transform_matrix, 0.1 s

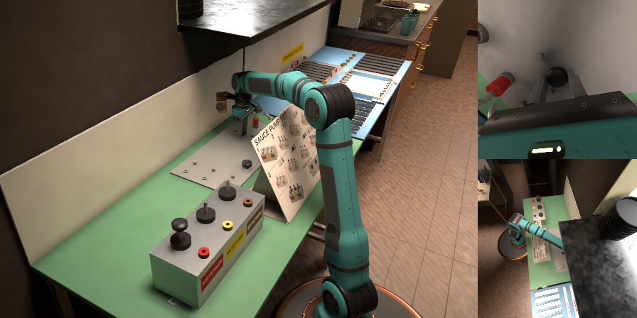R 705 -430 833, 0 0 -100, -2 100 0, 38. Base. Camera -27 892 1666, 41 -73 -54, -86 -51 3
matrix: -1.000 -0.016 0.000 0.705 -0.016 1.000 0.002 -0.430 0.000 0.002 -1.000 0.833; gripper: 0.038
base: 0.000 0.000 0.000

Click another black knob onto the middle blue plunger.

matrix: -1.000 -0.016 0.001 0.703 -0.016 1.000 0.002 -0.424 -0.001 0.002 -1.000 0.859; gripper: 0.000
